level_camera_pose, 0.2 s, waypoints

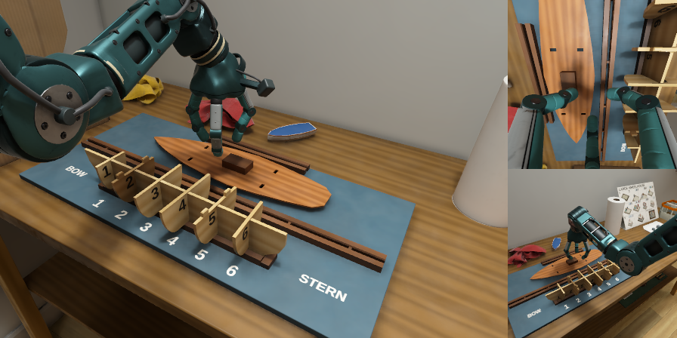R -53 331 578, 0 100 -1, -87 -1 -49, 51, tips 0 -34 152, 29 17 152, -29 17 152. Camera 452, 2 56 82, 100 -3 0
R487583395500600499413499451051t500500500i500500500m500500500

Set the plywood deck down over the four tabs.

R490583405500600500413500451052i500501500m500501500
